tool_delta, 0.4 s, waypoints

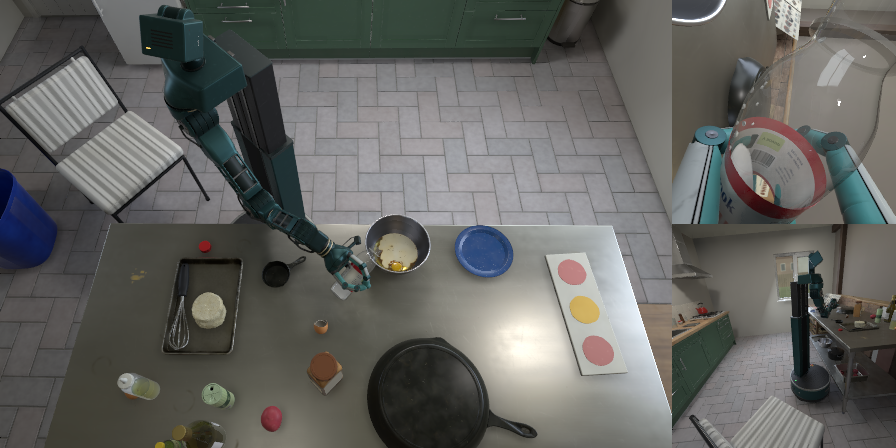R 58 1247 465, 70 9 -71, -26 -89 -37, 8, tips 0 -25 148, 5 3 145, -5 3 146. Base. Camera 2306, -2 88 48, 100 2 0

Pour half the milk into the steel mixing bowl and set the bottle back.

R500500499500500500508t500524489i474485477m527485477 B500500500
